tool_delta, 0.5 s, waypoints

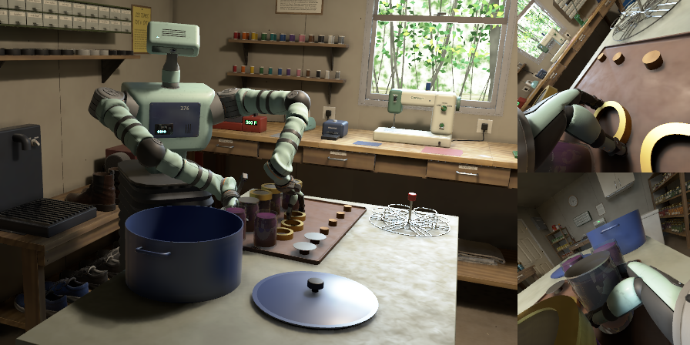R -1 528 1633, 79 34 -51, -55 0 -84, 57, tips 13 3 106, 20 71 105, 5 74 105. L 147 551 1776, 1 100 0, -59 0 -81, 70, tips 13 0 106, 20 -83 106, 5 -81 106. Base. Camera 571, 1 23 97, 100 -5 0

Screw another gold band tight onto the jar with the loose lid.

R500500500500500500485t501521500i499486499m499484497 L500500446500500499484t501490500i500506501m500502500 B500500500
